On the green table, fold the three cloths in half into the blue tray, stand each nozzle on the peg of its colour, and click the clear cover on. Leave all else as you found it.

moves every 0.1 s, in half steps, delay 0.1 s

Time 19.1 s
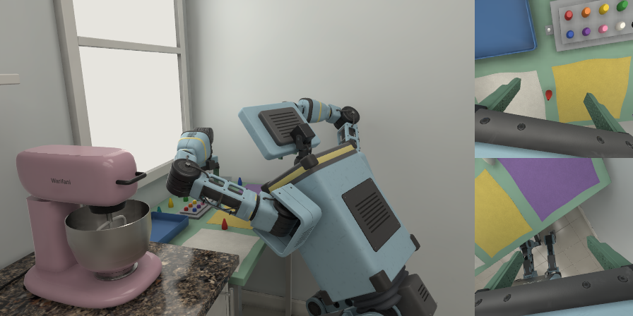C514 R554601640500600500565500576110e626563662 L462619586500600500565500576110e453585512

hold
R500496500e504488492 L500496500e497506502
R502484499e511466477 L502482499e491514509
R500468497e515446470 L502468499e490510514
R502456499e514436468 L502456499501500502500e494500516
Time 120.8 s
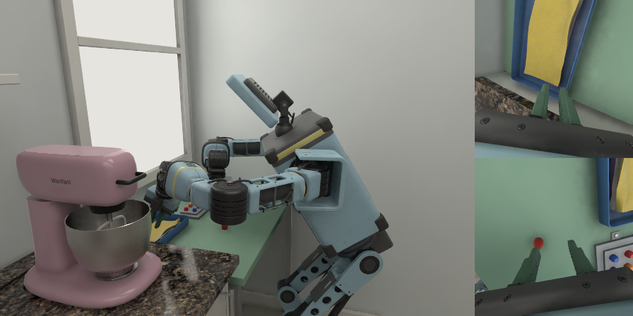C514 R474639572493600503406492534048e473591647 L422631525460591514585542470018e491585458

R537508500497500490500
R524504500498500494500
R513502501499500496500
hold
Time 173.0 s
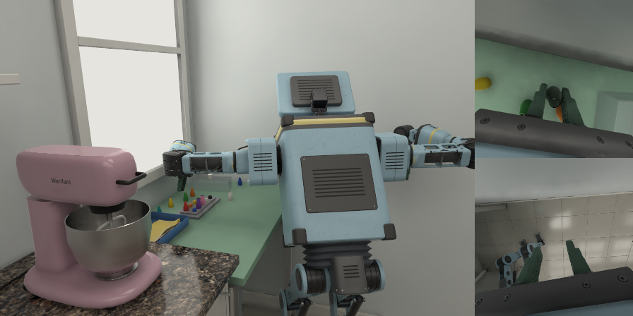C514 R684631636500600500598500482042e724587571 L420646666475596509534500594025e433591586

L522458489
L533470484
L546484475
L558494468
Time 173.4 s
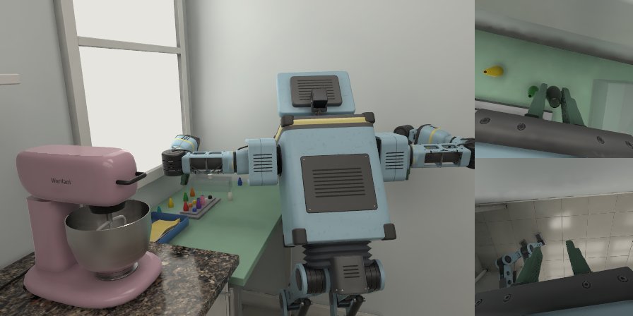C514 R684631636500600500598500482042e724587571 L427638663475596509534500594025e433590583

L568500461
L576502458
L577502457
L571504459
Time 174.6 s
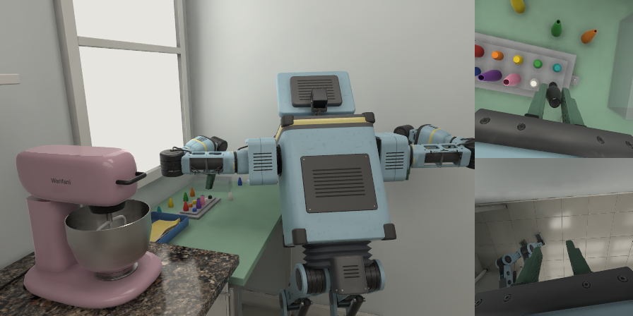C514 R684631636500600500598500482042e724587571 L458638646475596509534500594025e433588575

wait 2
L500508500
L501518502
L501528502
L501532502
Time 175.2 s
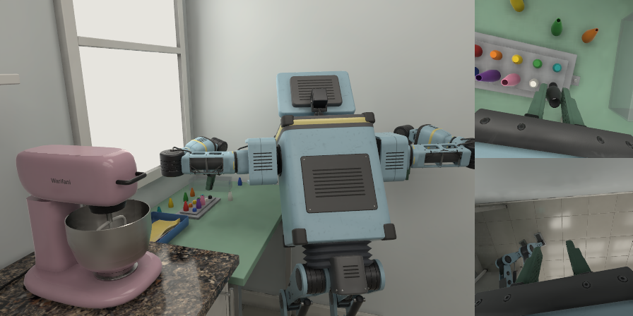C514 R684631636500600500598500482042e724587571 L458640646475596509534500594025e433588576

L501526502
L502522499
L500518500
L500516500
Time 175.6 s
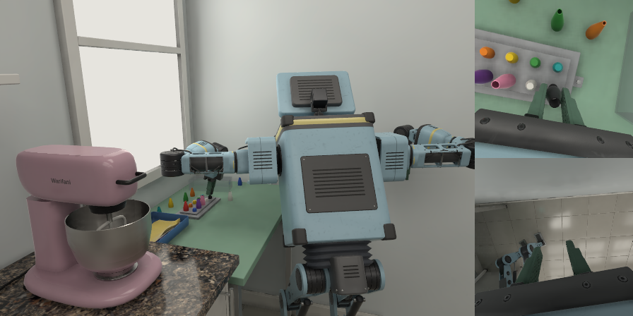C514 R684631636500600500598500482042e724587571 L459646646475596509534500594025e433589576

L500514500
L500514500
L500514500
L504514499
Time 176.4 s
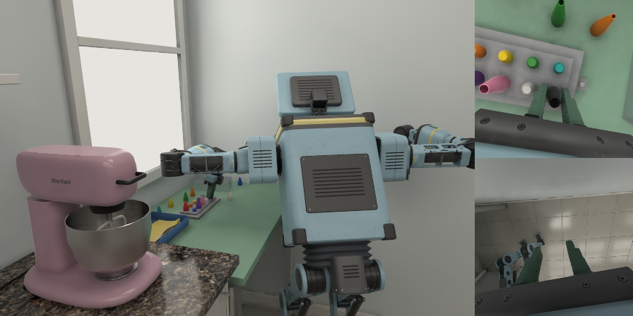C514 R684631636500600500598500482042e724587571 L458651646474596509534500594025e433590577

L503502498499500498508
hold
L501500502
hold
hold
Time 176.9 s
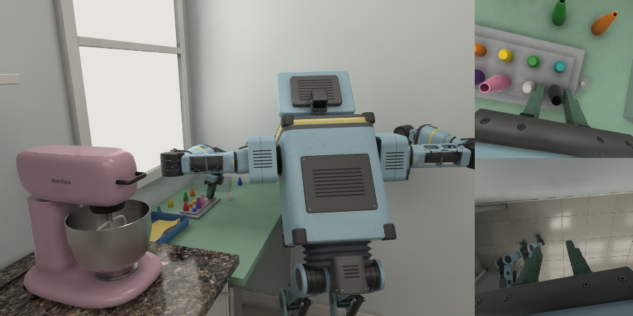C514 R684631636500600500598500482042e724587571 L459651646475596508534501594032e433590577

hold
L500492500
L500482500
L498468501
L497458500
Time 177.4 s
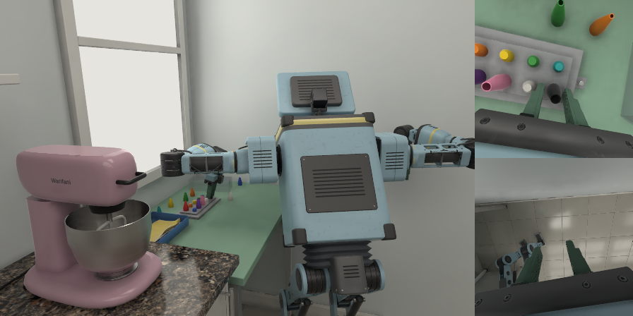C514 R684631636500600500598500482042e724587571 L459649646475596509534500594033e433589577

L497452502500502500500
L495454506499506498500
L485468513497514495500
L478484518497520495503
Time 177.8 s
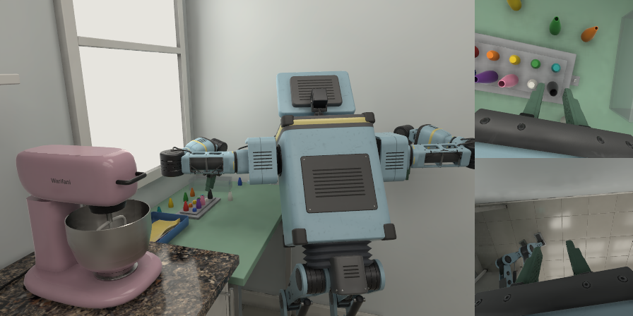C514 R684631636500600500598500482042e724587571 L458640647476597509536500593033e433588576

L475494523494522495500
L471498525494526495500
L471500528495528493500
L471500528494530492500
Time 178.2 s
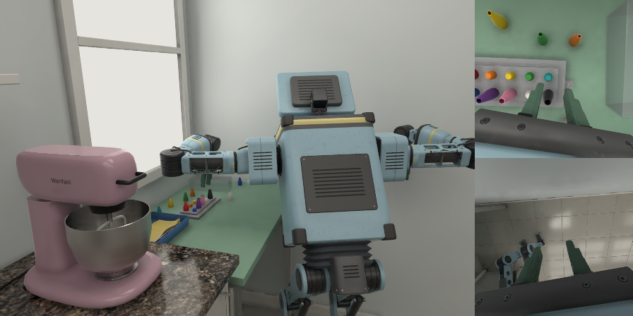C514 R684631636500600500598500482042e724587571 L453637652482598508552502586036e433588577

L470498526493530493500
L470498526493528493504
L468500528494530492500
L468500528495530493505
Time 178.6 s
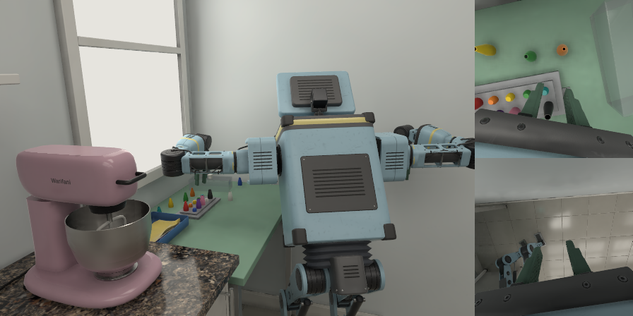C514 R684631636500600500598500482042e724587571 L446637657490599506569503572036e433589581

L470498526494528495500
L471498525494528495505
L473500524495526493500
L476504522497522495500
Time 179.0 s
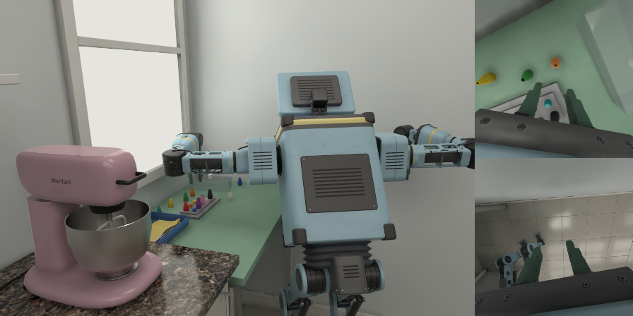C514 R684631636500600500598500482042e724587571 L439637663496600503584502555041e433591586

L481514521496516498500
L483524522497510500500
L489524515
L494518509
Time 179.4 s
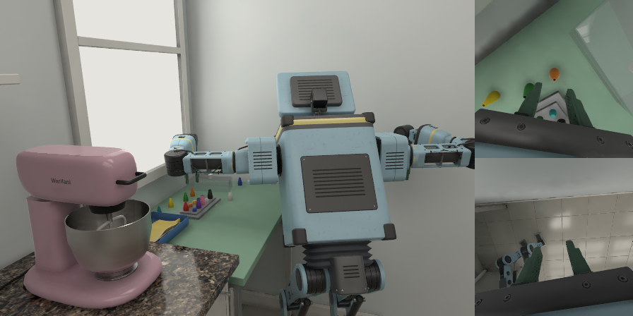C514 R684631636500600500598500482042e724587571 L435640668500600500590500543041e434593592

L498510504500500500500
hold
L500500500
hold
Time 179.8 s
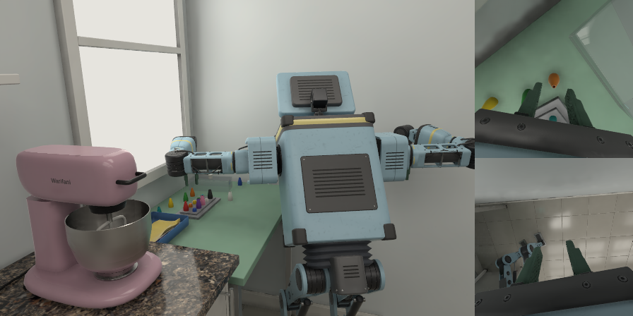C514 R684631636500600500598500482042e724587571 L434642669500600500590500543041e434593593

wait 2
L500508500e499494498
L500516500
L498524501
L499532498
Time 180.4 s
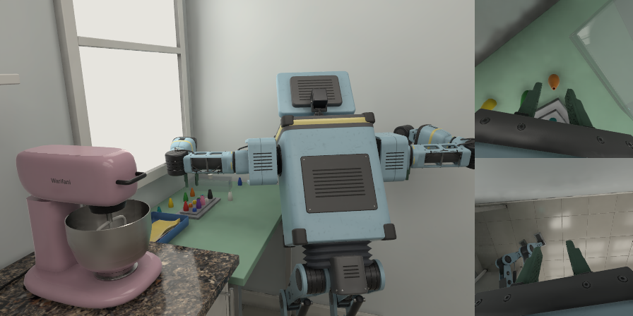C514 R684631636500600500598500482042e724587571 L434644669500600500590500543041e434593593

L500534500
L500532500
L500532500
L500530500
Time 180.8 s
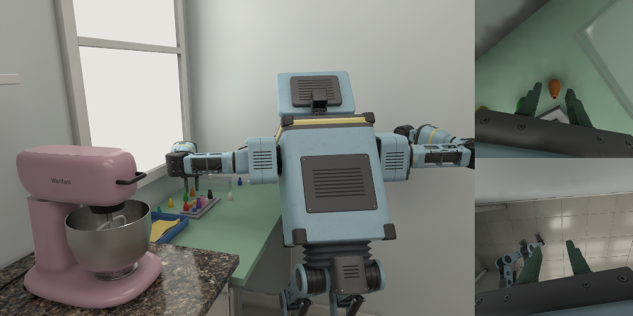C514 R684631636500600500598500482042e724587571 L434652669500600500590500543041e434594593

L500524500
L500516500
L500510500
hold
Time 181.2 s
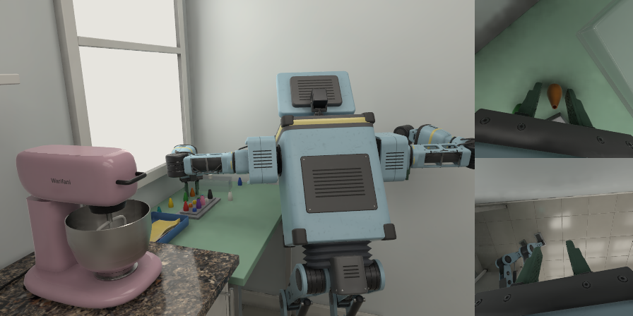C514 R684631636500600500598500482042e724587571 L434656669500600500590500543041e434595593

hold
hold
L500500500500500500496
hold
L500500500500500500496
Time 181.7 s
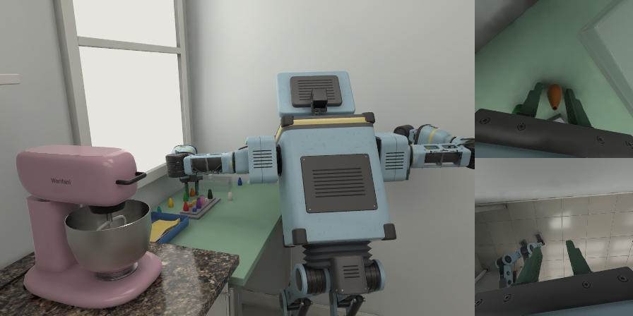C514 R684631636500600500598500482042e724587571 L434657669500600500590500543037e434595593

L500500500500500500496
L500500500500500500496
L500500500500500500496
L500500500500500500496
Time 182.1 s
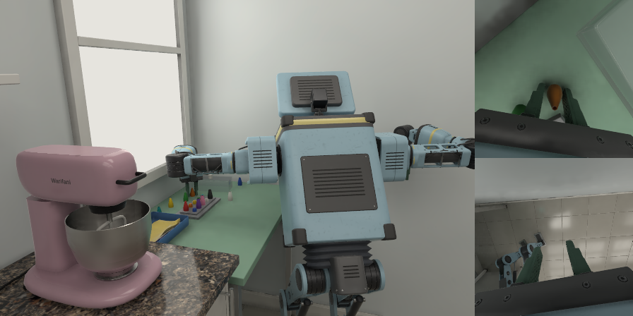C514 R684631636500600500598500482042e724587571 L434657669500600500590500543031e434595593

L500500500500500500496
L500500500500500500496
L500500500500500500496
hold
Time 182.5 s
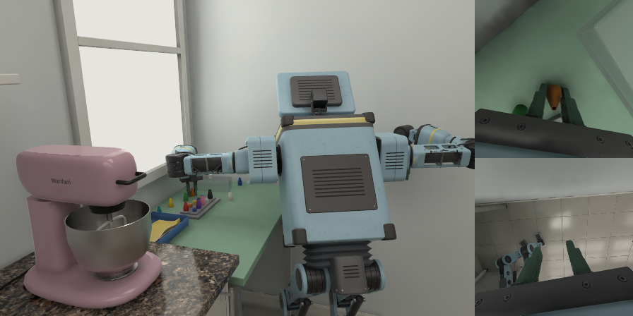C514 R684631636500600500598500482042e724587571 L434657669500600500590500543024e434595593

L500500500500500500496
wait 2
L500490500
L500478500
L500464500
L500454500
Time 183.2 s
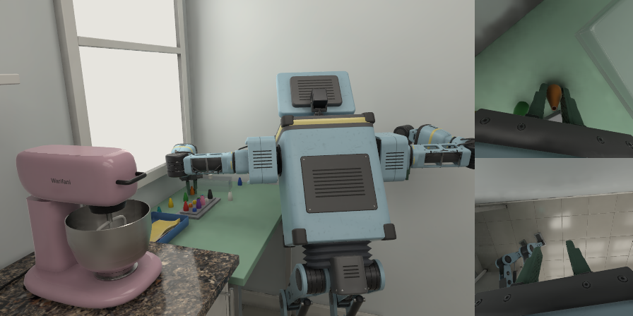C514 R684631636500600500598500482042e724587571 L434654669500600500590500543024e434595593

L500448500
L500448497
L501450484
L502460469
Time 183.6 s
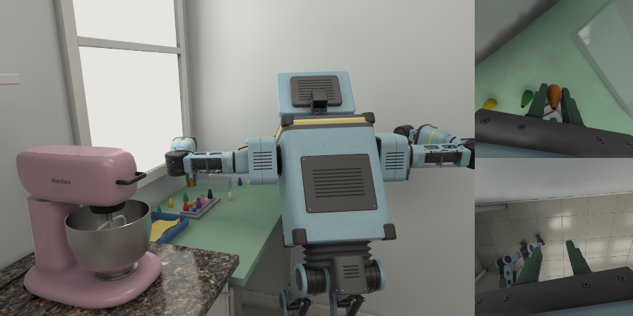C514 R684631636500600500598500482042e724587571 L434642669500600500590500543024e434593593

L504476450
L507492434
L508500418
L508504408
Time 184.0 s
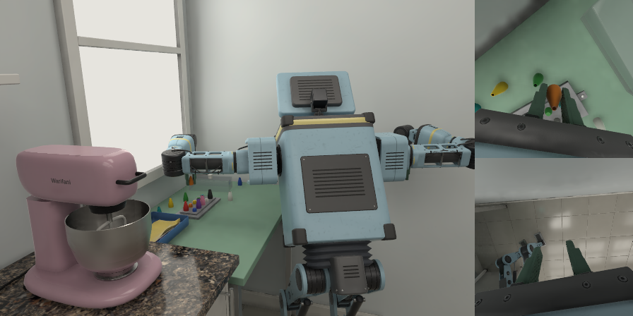C514 R684631636500600500598500482042e724587571 L435638657499600500590501543024e433590583

L509504403e507478399
L509504403e514484399
L508502408e519482410
L506502419499500498500e522484418
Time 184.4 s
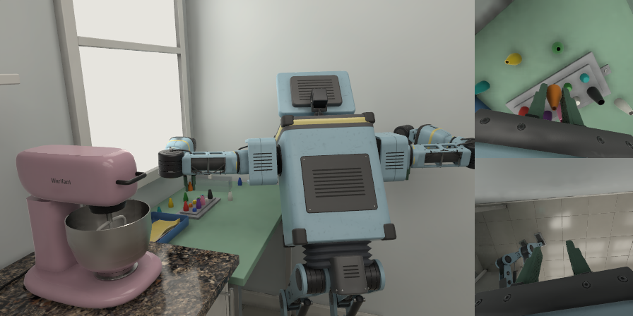C514 R684631636500600500598500482042e724587571 L437639635499600500590501543024e434585561

L507502434e522486438
L506502449
L503500463
L503500476
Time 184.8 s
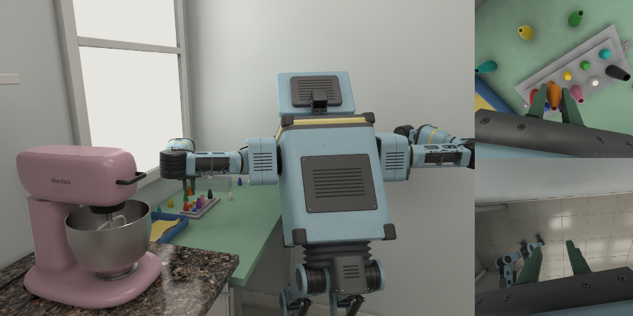C514 R684631636500600500598500482042e724587571 L438639622499600500590500543024e439582547

L501502487
hold
hold
hold
L500508500
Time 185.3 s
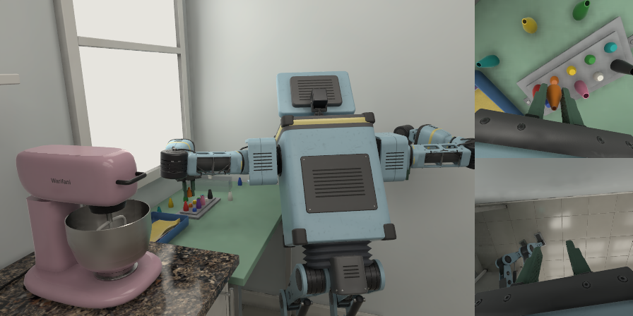C514 R684631636500600500598500482042e724587571 L439639619500600500590500543024e441581543

L500518500500500500505
L501526502
L501530502
L502528499
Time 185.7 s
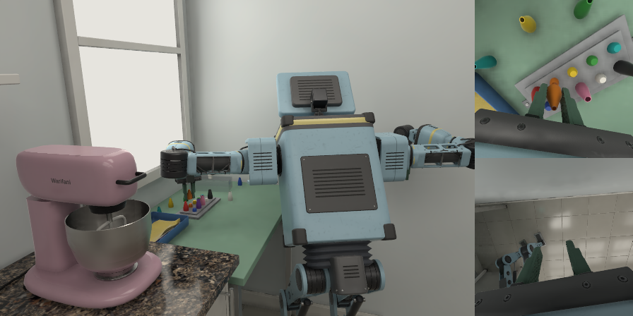C514 R684631636500600500598500482042e724587571 L439643620500600500590500543024e440581544

L500524500
L500520500
L500516500
L500514500
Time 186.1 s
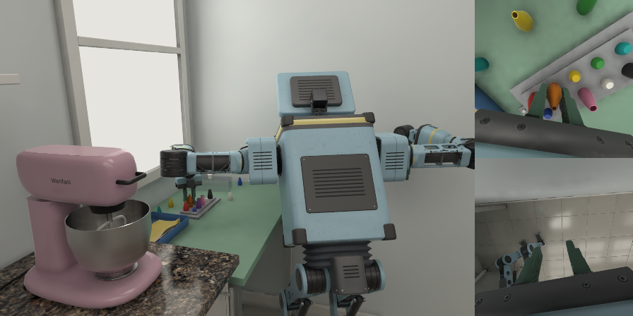C514 R684631636500600500598500482042e724587571 L439648620500600500590500543024e440581544

L500514500e499508498
L500514500
L500512500
L500508500
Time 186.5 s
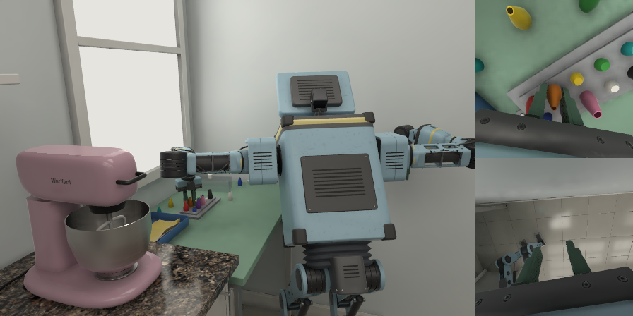C514 R684631636500600500598500482042e724587571 L439651620500600500590500543024e440582545

hold
hold
L500504500502500499510
hold
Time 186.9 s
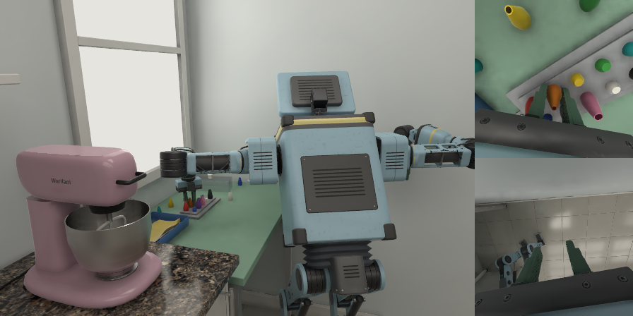C514 R684631636500600500598500482042e724587571 L439652620499600500590501543024e440582545

hold
hold
hold
hold
L496496498
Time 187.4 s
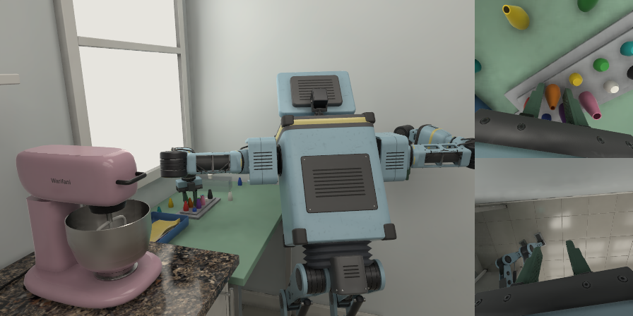C514 R684631636500600500598500482042e724587571 L439652620500600501591500543033e440582545

L496484498
L500466500
L501452502
L497450510
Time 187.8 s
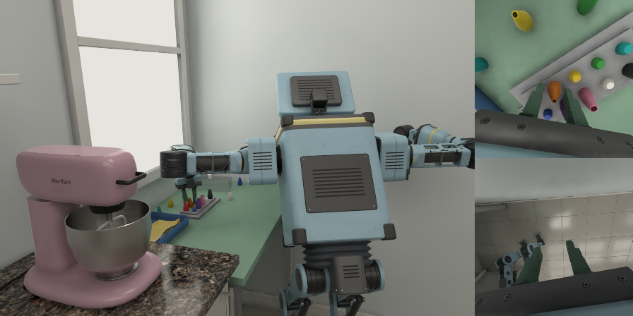C514 R684631636500600500598500482042e724587571 L439647620500600501590500543034e440581544

L493454522500500500503
L487470544
L481486563498500501504
L478496579
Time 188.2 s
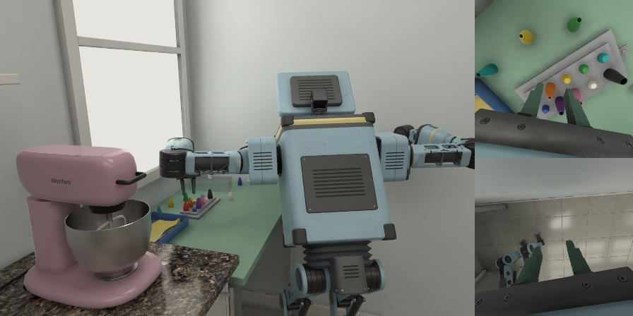C514 R684631636500600500598500482042e724587571 L437638626500600501590500543039e439581548

L475496589500500500500
L474496585
L479500574500500500503
L481510556
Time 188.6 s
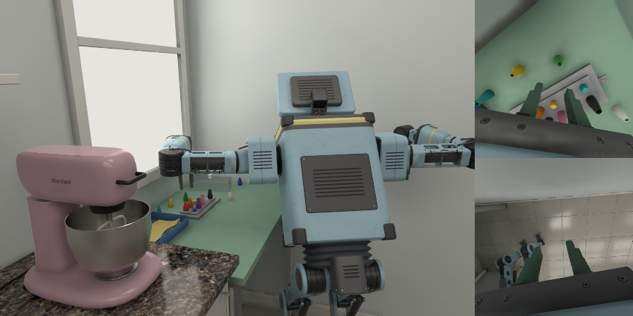C514 R684631636500600500598500482042e724587571 L431637645500600500590500543042e434585567

L483518539
L488522521
L493520507
L496510501
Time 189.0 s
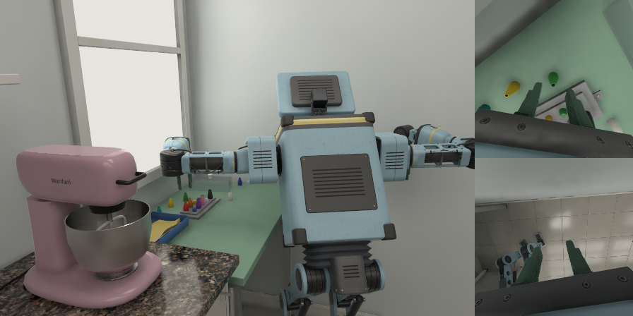C514 R684631636500600500598500482042e724587571 L428641652500600500590500543042e433588576

hold
hold
L500508500
L500516500
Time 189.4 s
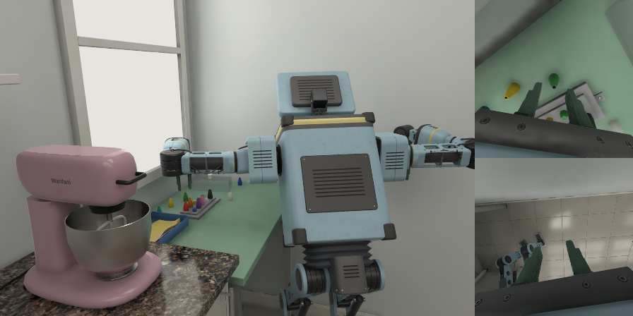C514 R684631636500600500598500482042e724587571 L428642652500600500590500543042e433588576

L500526500
L500532500
L500532500
L499532498
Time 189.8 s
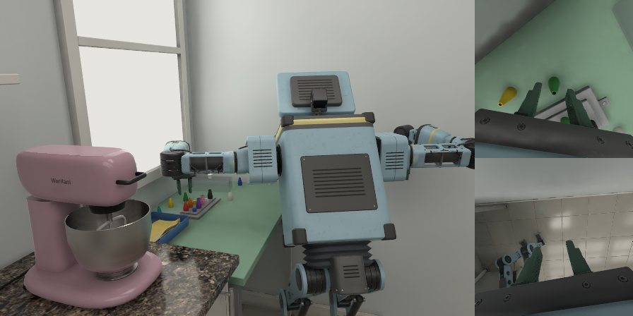C514 R684631636500600500598500482042e724587571 L428648652500600500590500543042e433589576

L500530500
L500528500
L500524500
L500518500
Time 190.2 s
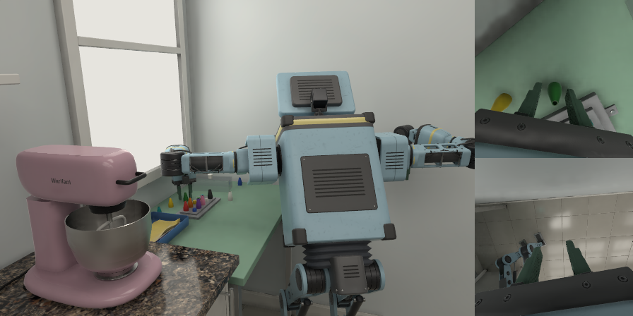C514 R684631636500600500598500482042e724587571 L428654652500600500590500543042e433589577

L500510500
hold
hold
hold
L502500499500500500496
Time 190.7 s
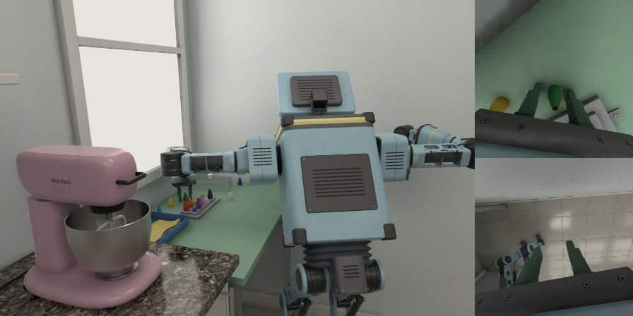C514 R684631636500600500598500482042e724587571 L428656652500600500590500543042e433590577

hold
L500500500500500500496
hold
L500500500500500500496
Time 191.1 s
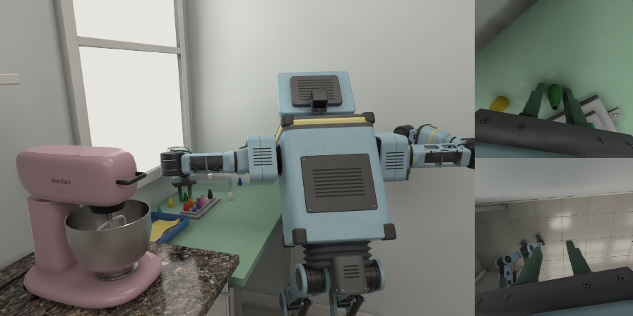C514 R684631636500600500598500482042e724587571 L428656652500600500590500543034e433590577

hold
L500500500500500500496
hold
L500500500500500500496
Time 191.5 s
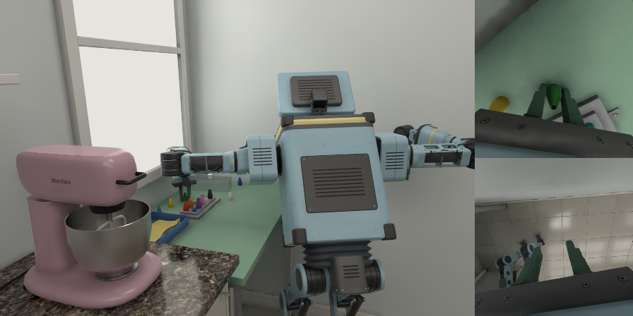C514 R684631636500600500598500482042e724587571 L428656652500600500590500543026e433590577

hold
L500500500500500500496
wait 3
L500492500
L500482500
L501470502
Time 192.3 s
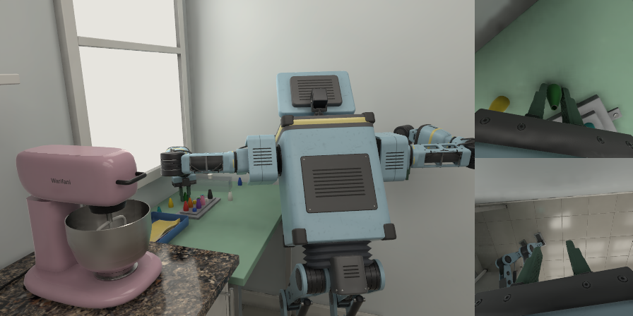C514 R684631636500600500598500482042e724587571 L428656652500600500590500543024e433590577

L500460500
L498454501
L500452500
L505452497
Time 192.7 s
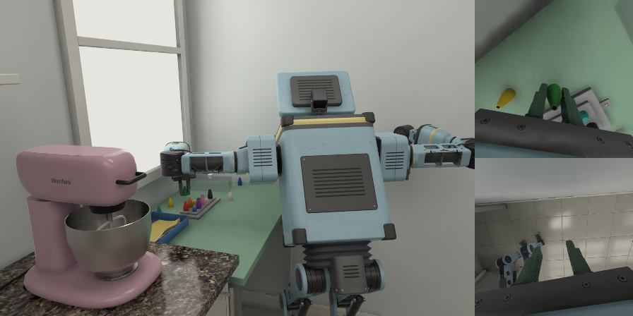C514 R684631636500600500598500482042e724587571 L428649652500600500590500543024e433589576

L513456491
L528468480
L541484468e501496470
L549496462e502496464
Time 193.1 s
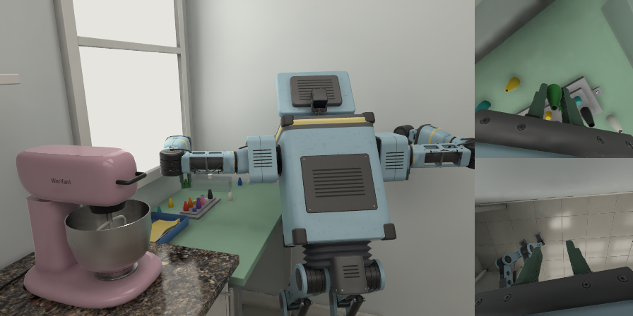C514 R684631636500600500598500482042e724587571 L431639650500600500590500543024e433587574

L552500463e503496466
L544502469
L536504474
L526502481
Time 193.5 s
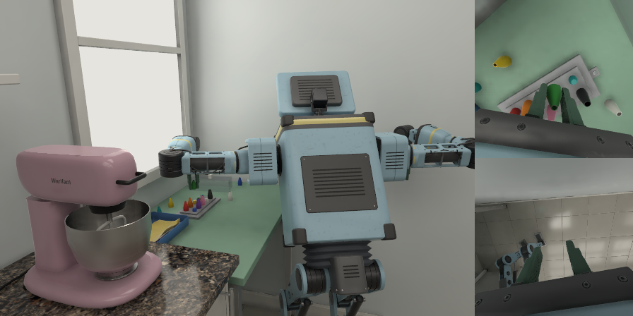C514 R684631636500600500598500482042e724587571 L441638643499600500590500543024e434586566

L516500488
hold
L502500499
hold
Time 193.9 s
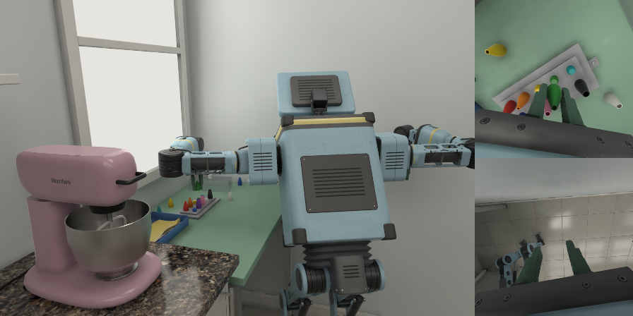C514 R684631636500600500598500482042e724587571 L446638639500600500590500543024e434586564

hold
L500510500
L502520499
L503526500
L502530499
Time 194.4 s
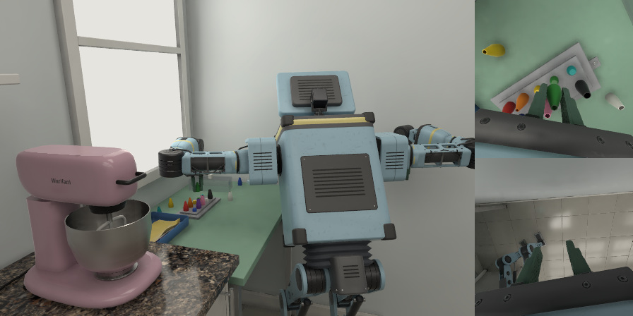C514 R684631636500600500598500482042e724587571 L446641639500600500590500543024e434585564

L502528499
L502522499
L500518500
L500516500
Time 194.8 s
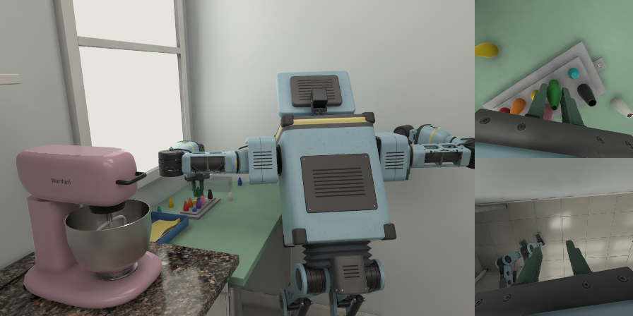C514 R684631636500600500598500482042e724587571 L446646639500600500590500543024e434585564

L500514500
L500514500
L500514500
L500514500
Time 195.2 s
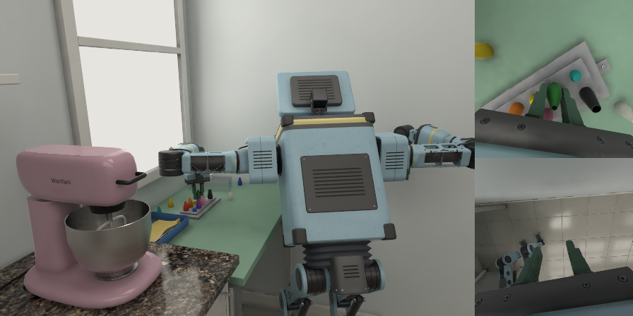C514 R684631636500600500598500482042e724587571 L446650639500600500590500543024e434586564

hold
hold
hold
hold
L500500500500500500510
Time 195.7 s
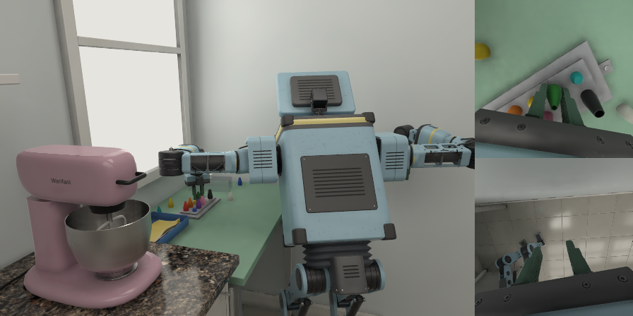C514 R684631636500600500598500482042e724587571 L446652639500600500590500543024e434586565

hold
hold
hold
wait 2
L500492500
